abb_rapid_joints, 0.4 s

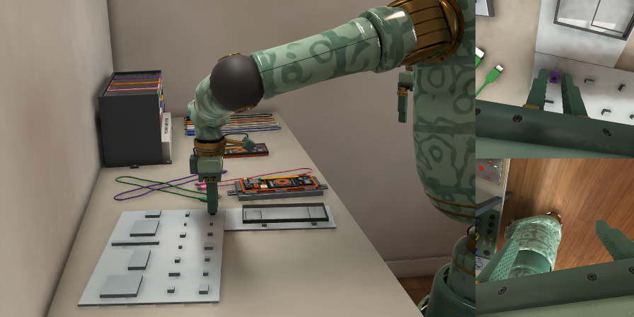R joints 102 61 -110 128 -126 91 -139, 379 -254 890, -1 0 -100, 0 -100 0, 110. L joints 73 65 -89 95 100 -81 -76, 459 393 789, 0 0 -100, -75 67 0, 21. Torso joints 296. Base. Camera -504 1121 1285, 73 -61 -31, -65 -76 -3
T_ROB_R: MoveAbsJ [101.8,61.1,-109.5,128.2,-125.9,90.8,-139.0], vmax, fine, tool0;
T_ROB_R: g_MoveTo 110.0;
T_ROB_L: MoveAbsJ [73.3,65.2,-89.0,95.4,99.6,-81.4,-75.7], vmax, fine, tool0;
T_ROB_L: g_MoveTo 21.0;
Set_torso [295.9];
Set_base [0.0,0.0,0.0];

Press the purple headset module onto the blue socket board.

T_ROB_L: MoveAbsJ [73.4,65.2,-89.0,95.4,99.7,-81.5,-75.7], vmax, fine, tool0;
T_ROB_L: g_MoveTo 0.0;
